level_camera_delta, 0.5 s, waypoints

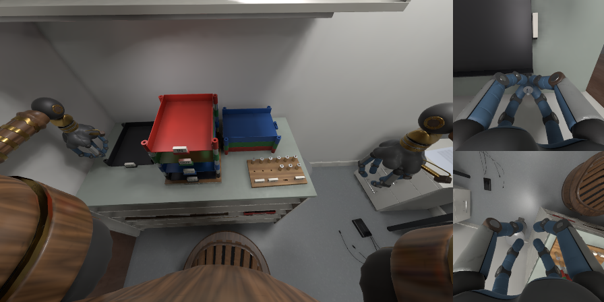R 596 551 277, 9 99 -10, -89 12 43, 38, tips 0 -29 179, 28 0 179, 0 29 179, -29 0 179. L -666 647 461, 1 100 -1, 71 -2 -70, 13, tips 0 16 178, 16 0 178, 0 -16 177, -16 0 177. Base. Head 5 54. Camera 765, 0 81 59, 100 0 0

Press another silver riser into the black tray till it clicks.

R500500500500500500501i500500500m500500500r500501500 L479517500502500501487t500485491i478501487m501520488r520502488 B500500500
